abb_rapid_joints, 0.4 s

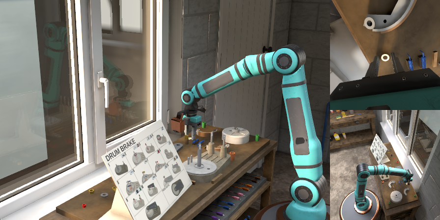R joints 0 10 112 0 58 -84, 701 0 742, 0 0 -100, -99 10 0, 34. Base. Camera -383 1784 1564, 54 -78 -31, -82 -57 1
MoveAbsJ [0.0,9.9,111.8,-0.1,58.2,-84.1], vmax, fine, tool0;
g_MoveTo 33.6;
Set_base [0.0,0.0,0.0];

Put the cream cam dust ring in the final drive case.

MoveAbsJ [0.2,9.9,111.8,0.5,58.2,-84.6], vmax, fine, tool0;
g_MoveTo 0.0;
